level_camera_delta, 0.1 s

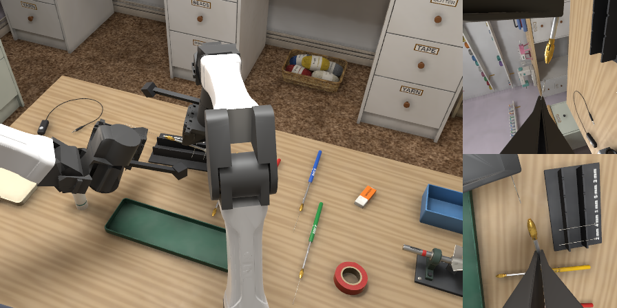R -81 714 739, -14 98 15, 14 -13 98, 3. L -167 691 741, 1 19 98, -39 91 -17, 0. Camera 1642, 2 71 70, 100 -2 0

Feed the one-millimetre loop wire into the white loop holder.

R500500500500500500497 L509503502500500500500
